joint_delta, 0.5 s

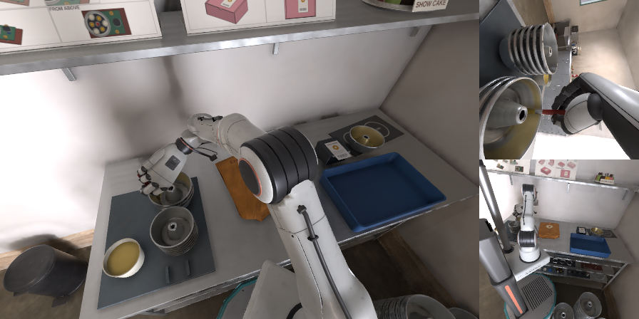R joints -57 43 81 -88 -96 30, 213 656 1035, -27 69 -67, -96 -27 11, 7, tips 20 52 176, 33 80 177, 9 80 180, -15 61 79, -31 60 72. Torso joints 583. Base. Head 26 50. Camera 10 194 1645, 58 28 -77, 44 -90 0

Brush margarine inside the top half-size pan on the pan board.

R562432636484479425494t504526490i497484493m499489494r500500500l501500500 B500500500
